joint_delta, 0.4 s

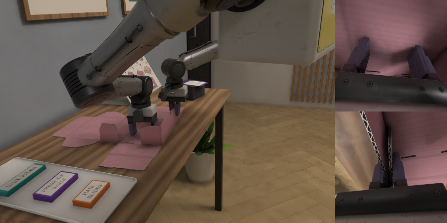R joints 57 39 -89 101 60 -76 -48, 456 -173 828, 0 0 -100, 92 40 0, 9. L joints 57 11 -92 78 60 -76 5, 480 -13 795, 0 0 -100, -92 -40 0, 70. Torso joints 406. Base. Camera -195 646 1207, 61 -72 -34, -78 -63 -5

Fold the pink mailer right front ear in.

R500502501501502500499495 L494498497489497508496501 B500500500
